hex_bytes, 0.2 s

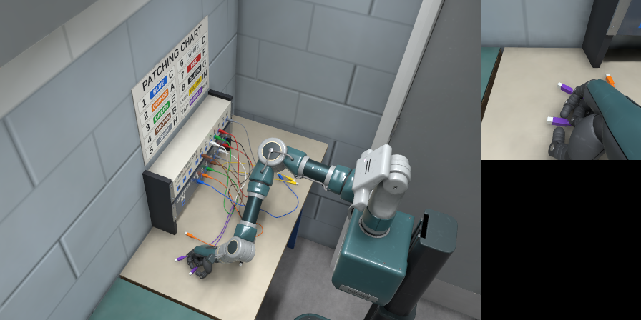R -107 1344 758, -38 87 -31, -65 -1 76, 6, tips 17 32 107, 18 62 108, 7 44 74, -10 40 66, -21 39 59. Base. Camera 1345, 3 72 69, 100 -4 0

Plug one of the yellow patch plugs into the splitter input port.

81B80E7CB7EB7FF7F4EE6800800800800800800800800800800800800800800800800800800
